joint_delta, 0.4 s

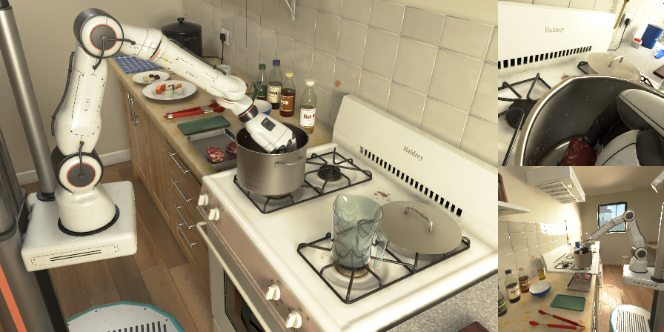R joints -15 12 114 -63 38 102, 674 80 85, 23 20 -95, 64 -77 0, 22, tips 22 36 176, 22 96 178, 9 64 89, -14 61 80, -31 59 72. Torso joints 536. Base. Camera 257 -1072 793, 22 83 -51, 97 -25 0

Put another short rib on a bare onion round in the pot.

R500500500500500500514t500486500i500514500m500499508r500497509l502496506 B500500500
